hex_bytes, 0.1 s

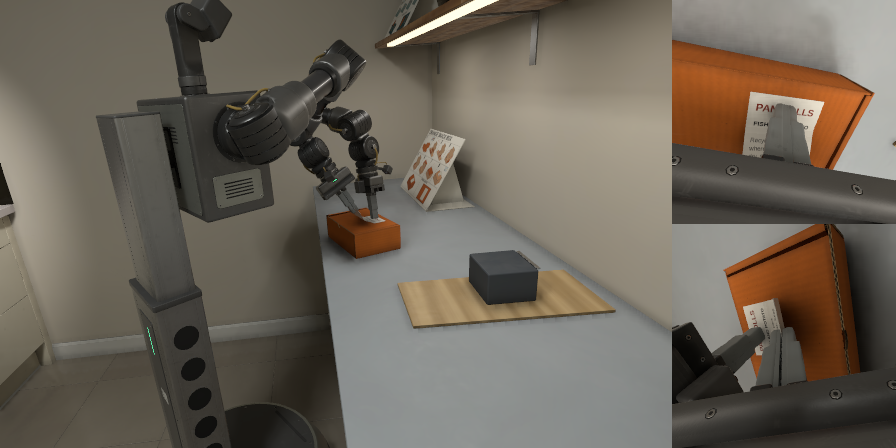R 26 366 1243, 52 85 -7, -82 47 -33, 0. L 91 400 1271, 9 98 -18, 37 -21 -91, 0. Base. Camera 490, -2 31 95, 100 8 0

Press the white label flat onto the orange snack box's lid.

800800800800800800FFF800800800800800800FFF800800800
